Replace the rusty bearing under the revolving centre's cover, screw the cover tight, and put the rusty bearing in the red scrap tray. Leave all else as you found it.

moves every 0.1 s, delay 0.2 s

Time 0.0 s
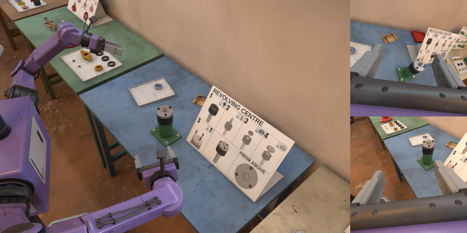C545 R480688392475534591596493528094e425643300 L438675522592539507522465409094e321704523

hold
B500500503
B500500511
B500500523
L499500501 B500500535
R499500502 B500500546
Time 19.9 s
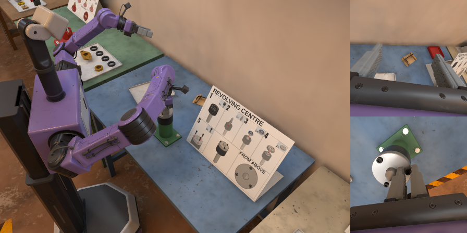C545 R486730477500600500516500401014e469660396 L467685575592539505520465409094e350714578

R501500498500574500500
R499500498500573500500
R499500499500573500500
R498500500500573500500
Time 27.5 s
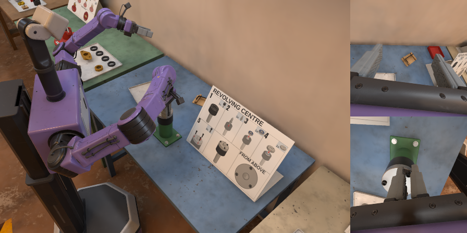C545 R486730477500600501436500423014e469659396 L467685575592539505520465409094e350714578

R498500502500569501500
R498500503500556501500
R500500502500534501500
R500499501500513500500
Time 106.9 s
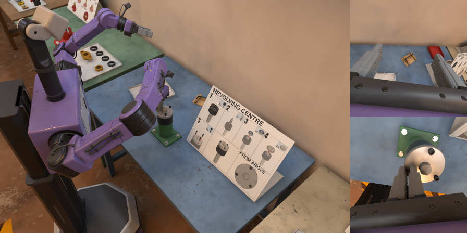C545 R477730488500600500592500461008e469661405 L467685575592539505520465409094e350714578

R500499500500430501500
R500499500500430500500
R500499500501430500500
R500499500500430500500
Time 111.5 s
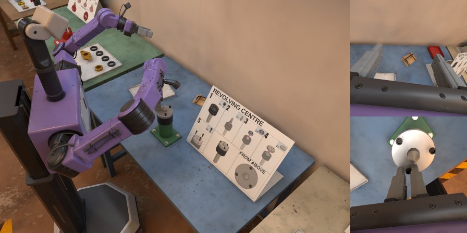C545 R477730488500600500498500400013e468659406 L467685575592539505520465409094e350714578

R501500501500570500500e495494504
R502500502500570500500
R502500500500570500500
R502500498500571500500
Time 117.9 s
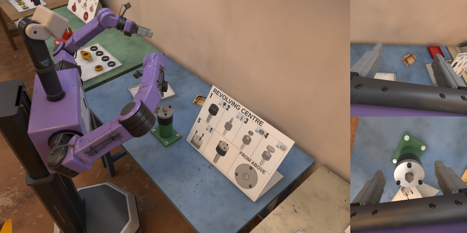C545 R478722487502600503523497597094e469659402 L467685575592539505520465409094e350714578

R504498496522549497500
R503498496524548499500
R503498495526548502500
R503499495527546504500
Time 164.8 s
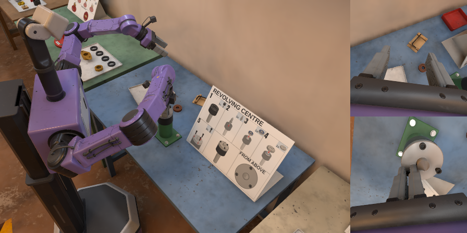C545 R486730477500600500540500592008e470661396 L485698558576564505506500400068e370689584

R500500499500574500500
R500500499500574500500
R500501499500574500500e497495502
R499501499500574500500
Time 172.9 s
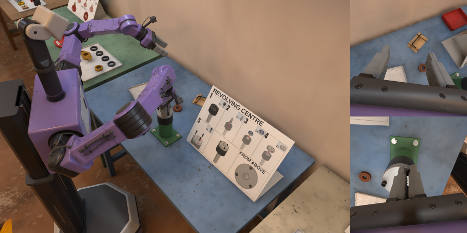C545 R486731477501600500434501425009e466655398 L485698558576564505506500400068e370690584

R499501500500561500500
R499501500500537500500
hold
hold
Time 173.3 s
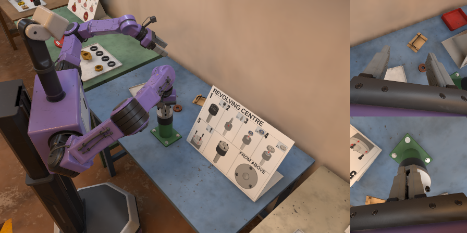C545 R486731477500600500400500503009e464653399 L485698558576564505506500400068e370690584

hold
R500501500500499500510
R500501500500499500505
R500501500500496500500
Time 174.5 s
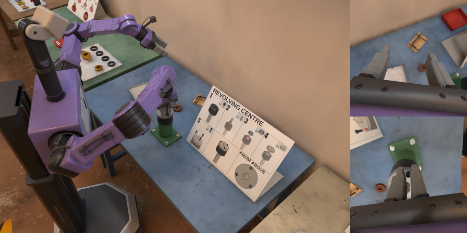C545 R486731477500600500422500437014e466655397 L485698558576564505506500400068e370690584

R497500501500431500500
R496500500500431500500
R497500498500431500500
R498500498500431500500
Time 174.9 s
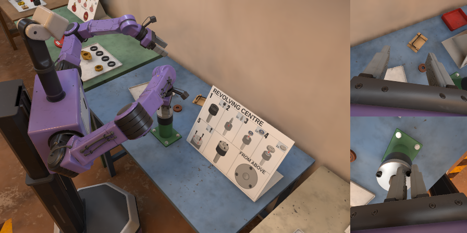C545 R486731477500600500495500400014e467657398 L485698558576564505506500400068e370690584

R499500498500431500500
R500500498500431500500
R501500499500431500500
R502500499500431500500
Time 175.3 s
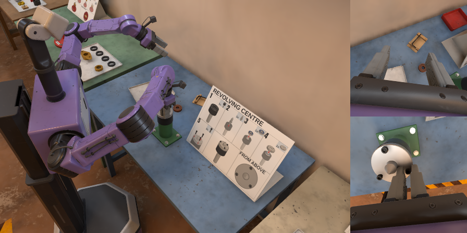C545 R485731477500600500570500429014e468658396 L485698558576564505506500400068e370690584

R502500500500432500500e501501500
R502500500500432500500
R502500501500431500500
R502500501500431500500
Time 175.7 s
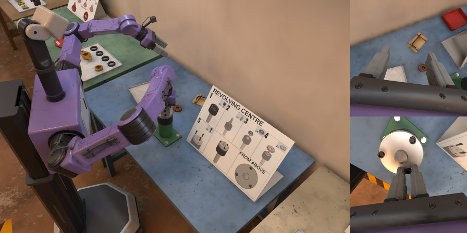C545 R486731476500600500600500504014e469660396 L485698558576564505506500400068e370690584

R502500501500431500500
R501500501500431500500
R499500501499431500500
R498500501499431500500
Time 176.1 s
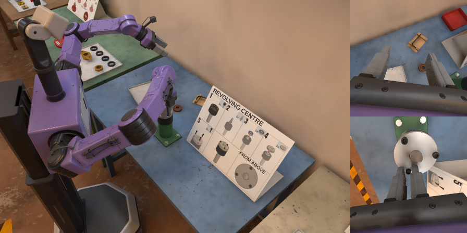C545 R486731477500600500565500576014e470660396 L485698558576564505506500400068e370690584

R497500501499431500500
R498500501500435501500
R499500500500454500500
hold
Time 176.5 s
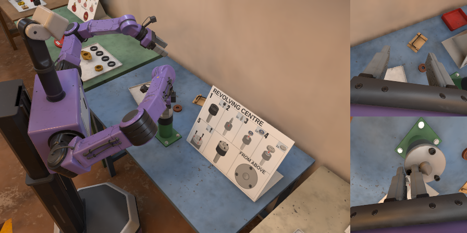C545 R486731477500600500487500599014e470661396 L485698558576564505506500400068e370690584

R500500500500493500500
hold
hold
hold
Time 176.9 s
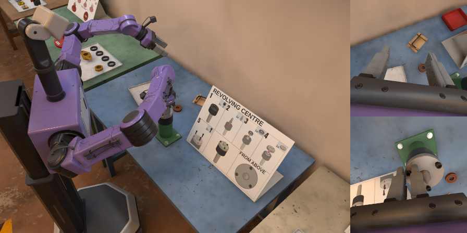C545 R486731477500600500449500586014e471662396 L485698558576564505506500400068e370690584

R500500499500501500487
hold
hold
hold
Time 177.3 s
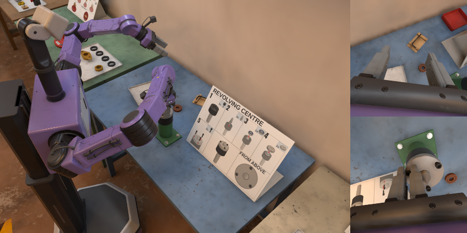C545 R486731477500600500449500586009e471662396 L485698558576564505506500400068e370690584

R500500500500504500500
R500500500500525500500
R500500500500549500500e498496501
R500500499500567500500
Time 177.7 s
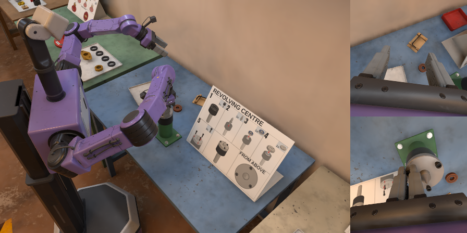C545 R486731477500600500451500587009e471662396 L485698558576564505506500400068e370690584

R500500499500573500500
R500500499500574500500
R500500499500574500500
R500500499500574500500
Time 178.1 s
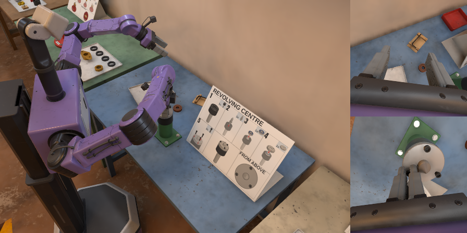C545 R486731477500600500526500597009e470661396 L485698558576564505506500400068e370689584

R500500499500574500500
R500500499500575500500e496495501
R500500499500575500500
R500500499500575500500
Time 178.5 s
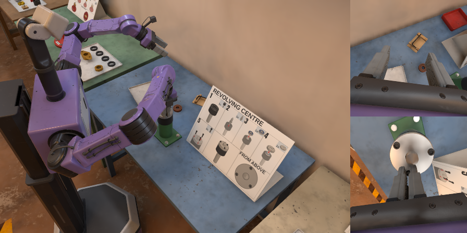C545 R486731477500600500591500541009e470660396 L485698558576564505506500400068e370689584

R499500499500574500500
R499500499500574500500
R499500499500574500500
R499500499499575500500
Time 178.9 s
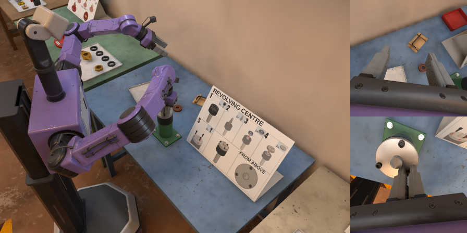C545 R486731477500600500589500454009e469659397 L485698558576564505506500400068e370690584

R499500499499575500500e496493503
R499500499500575500500
R499500499500574500500
R499500499500574500500
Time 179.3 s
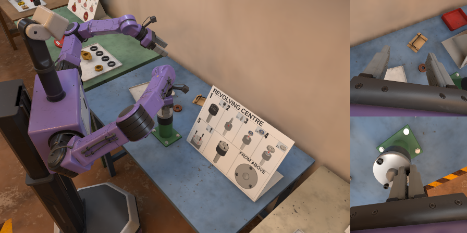C545 R486731477500600500519500402009e468658397 L486698558576564505506500400068e370690584

R499500499500574500500
R499500499500574500500e494493504
R500500499500575500500
R500500499500575501500
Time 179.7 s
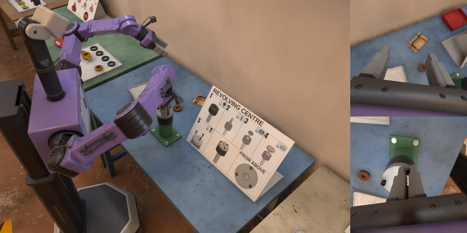C545 R486731477501600500435501424009e467656398 L485698558576564505506500400068e370689584

R500500499500571501500
R499500500500550500500
R499500500500526500500
hold
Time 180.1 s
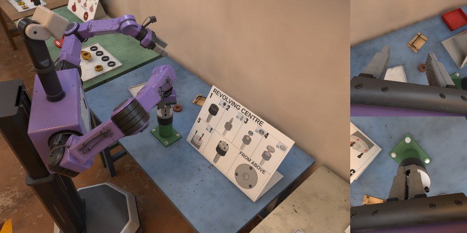C545 R486731477500600500400500500009e465653399 L485698558576564505506500400068e370690584

hold
hold
R500500500500500500510
R500500500500500500507
hold
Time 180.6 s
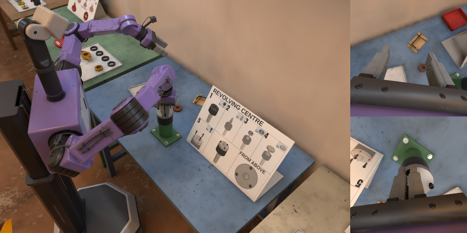C545 R486731477500600500401500514008e464653399 L486698558576564505506500400068e370690584

hold
R500497499500486500500
R501492497500463500500
R502489496500441500500
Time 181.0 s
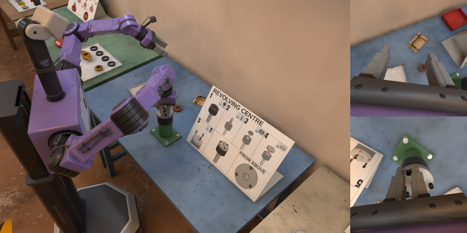C545 R486731477500600500401500514015e464653399 L485698558576564505506500400068e370690584

R504489496500431500500
R506492498500428500500
R509496500500427500500e503504500
R512498503500427500500
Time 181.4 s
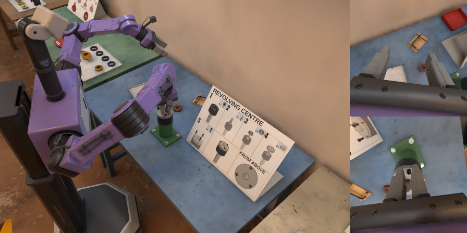C545 R486727476500600500414500449015e465653397 L485698558576564505506500400068e370690584

R514500506500427500500
R515500510500427500500
R515500514500427500500
R512500518500427499500
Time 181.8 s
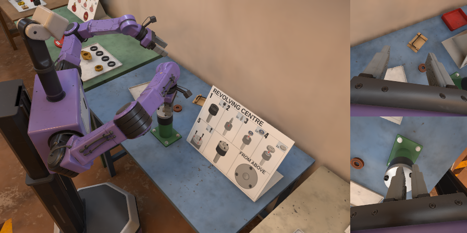C545 R491726477500600500484500401015e467656398 L485698558576564505506500400068e370690584

R507500521500427499500
R501500522500427499500
R496500521500427500500
R493500517500427500500
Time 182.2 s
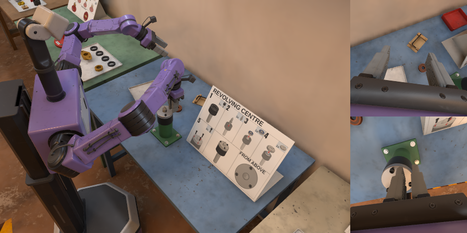C545 R494726484500600500566500425015e468659404 L485698558576564505506500400068e370690584

R490500513500427500500
R491500507501427500500
R492500502500427500500
R497500499500428500500e500499497
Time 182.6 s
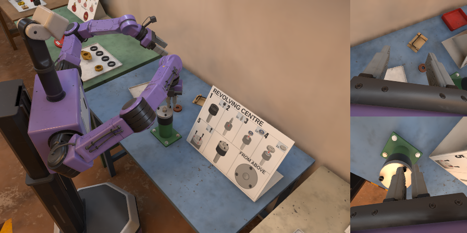C545 R492727489500600499600500503015e468662409 L485698558576564505506500400068e370690584

R501502497500428500500
R503504498500428501500
R503507500500427501500
R500508501500427500500
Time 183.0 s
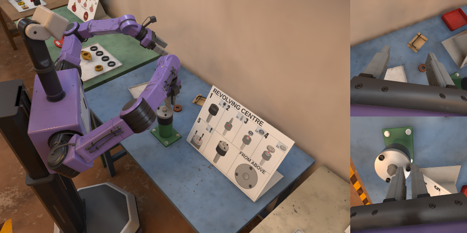C545 R491727489501600500562500578015e469662409 L485698558576564505506500400068e370690584

R497508501500427500500
R496506500500440500500
R497503500500464500500
R499502500500486500500
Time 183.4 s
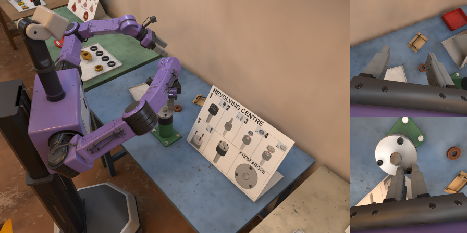C545 R491730490500600500479500598015e470664409 L485698558576564505506500400068e370690584

hold
hold
hold
R500499500500500500485
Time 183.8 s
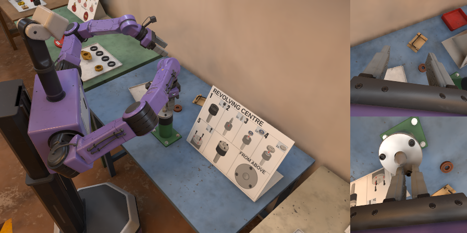C545 R491730490500600500459500591015e470665409 L485698558576564505506500400068e370690584

hold
hold
hold
R500499499500513500500
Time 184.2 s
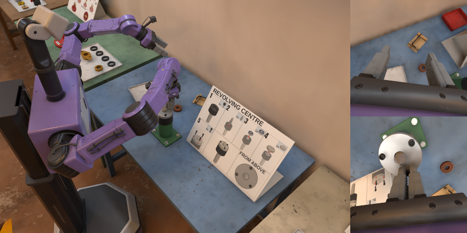C545 R491730490500600500459500591009e470665409 L485698558576564505506500400068e370690584

R500499499500537500500
R500499499500559500500
R500499499500571500500e497495502
R500499499500574500500
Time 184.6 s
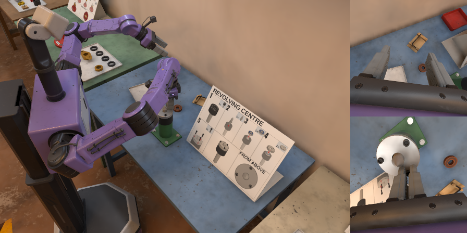C545 R491730490500600500482500598009e470665409 L485698558576564505506500400068e370690584

R500499499500574500500
R500499499500574500500
R500499499500574500500
R500499499499574500500
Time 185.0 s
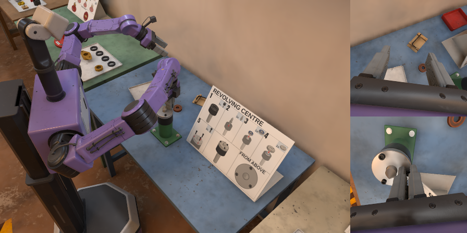C545 R491730490500600500565500576009e470663409 L485698558576564505506500400068e370690584

R500499499499574500500
R500499499500574500500
R500499499500574499500
R500499499500574499500e496494502
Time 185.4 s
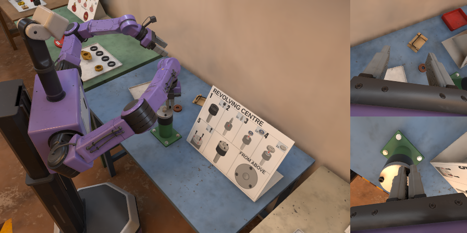C545 R490730490500600500600500497009e469663409 L485698558576564505506500400068e370690584

R500499499500574500500
R500499499500574500500
R500499499500574500500
R500499499499574500500
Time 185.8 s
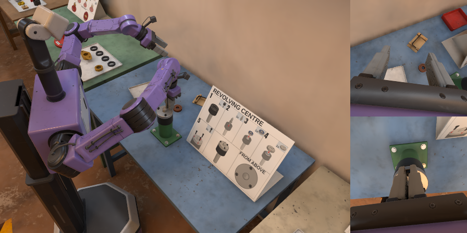C545 R490730490500600500561500421009e468662409 L485698558576564505506500400068e370690584

R500499499500574500500
R500500499500574500500
R500500499500574500500e495493503
R500500499500574500500
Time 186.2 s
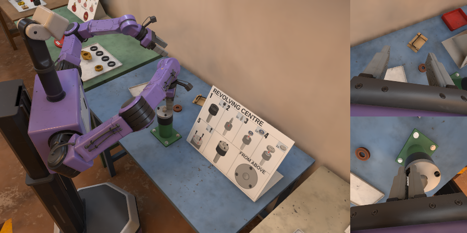C545 R490730490500600500476500403009e468661410 L485698558576564505506500400068e370690584

R500500499500574500500
R500500499500574500500
R500500499500574500500
R500500499500560500500
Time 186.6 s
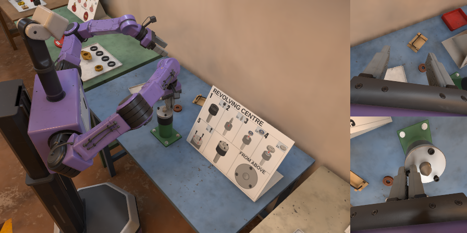C545 R490731490500600500409500458009e466659411 L485698558576564505506500400068e370690584

R500500499500537500500
hold
hold
hold
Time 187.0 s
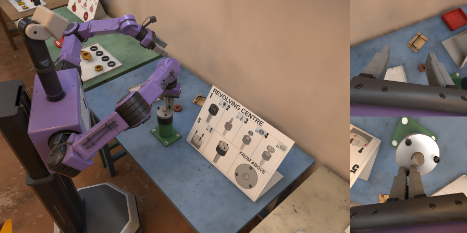C545 R490731490501600500402500521009e465657411 L485698558576564505506500400068e370690584

R500499499500500500510
R500500499500500500505
hold
R500500500
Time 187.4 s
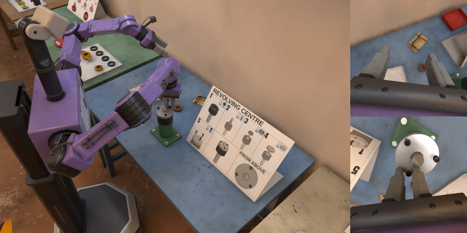C545 R491731490500600500402500522019e465657411 L485698558576564505506500400068e370690584

R500500501499496500500
R499499502499475500500
R499499502500451500500
R499499501500433501500
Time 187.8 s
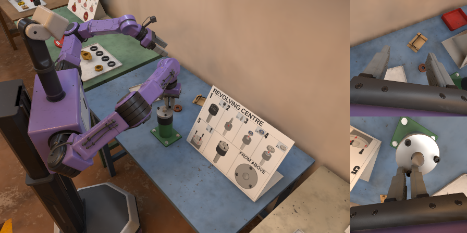C545 R491731490500600500402500520014e465657411 L485698558576564505506500400068e370690584

R501500498500427501500
R502500497500426500500
R503500497500426500500e503503496
R502500499500426500500
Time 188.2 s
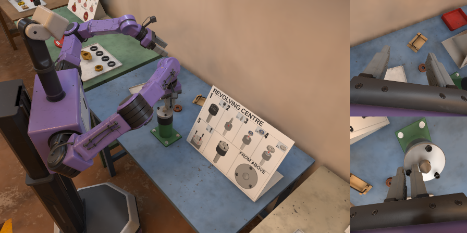C545 R491730490500600500416500446014e466659411 L485698558576564505506500400068e370690584

R502500500500426500500
R501500502500426500500
R500500502500426500500
R499500502500426500500
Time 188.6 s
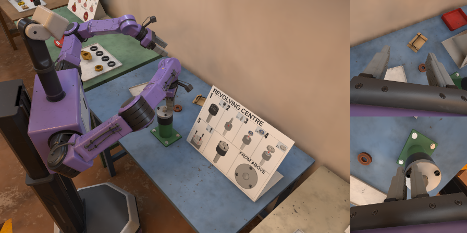C545 R491730489500600500489500401014e468661410 L485698558576564505506500400068e370690584

R498500502500426500500
R498499501500426500500
R499500501500426500500e500500500
R499500500500426500500
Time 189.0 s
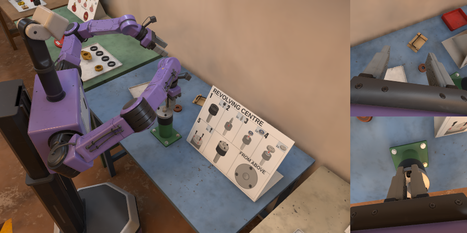C545 R491730490500600500571500429014e469662410 L485698558576564505506500400068e370690584

R498500500500426500500
R498500498500426500500
R500500497500426501500
R502500496500426501500
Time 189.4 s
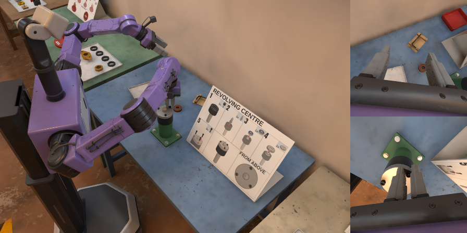C545 R490730490500600500599500511014e469663410 L485698558576564505506500400068e370689584

R503500497500426501500
R503500499500426500500
R502500500500426500500
R499499501500426500500
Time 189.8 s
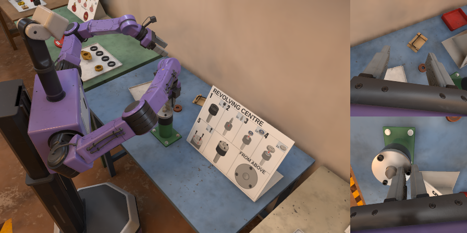C545 R491730489500600500554500584014e470664409 L485698558576564505506500400068e370690584

R497500501500430500500
R497500500500450500500
hold
hold
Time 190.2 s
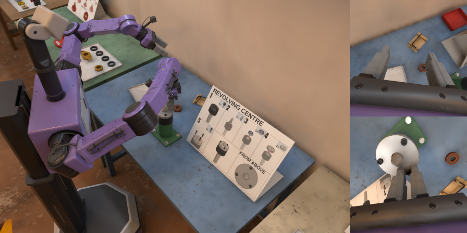C545 R491730490500600500471500596014e470665409 L485698558576564505506500400068e370690584

R500500500
hold
R500500500500500500487
hold
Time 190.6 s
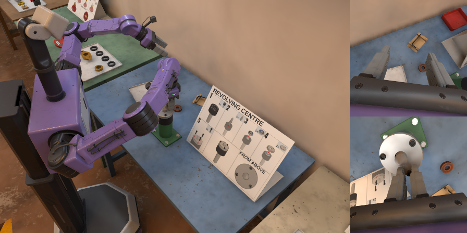C545 R491730489500600500459500591014e471665409 L485698558576564505506500400068e370690584

hold
hold
R500500500500504500500
R500500500500525500500e497496501
R500500500500549500500
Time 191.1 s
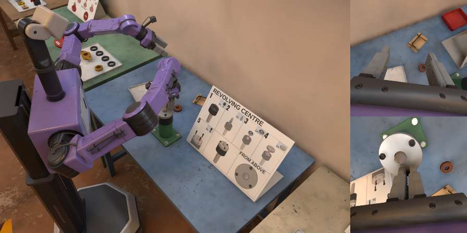C545 R491730490500600500459500591008e471665409 L485698558576564505506500400068e370689584

R500500500500567500500
R500500500500573500500
R500500500500574500500
R500500500500574500500
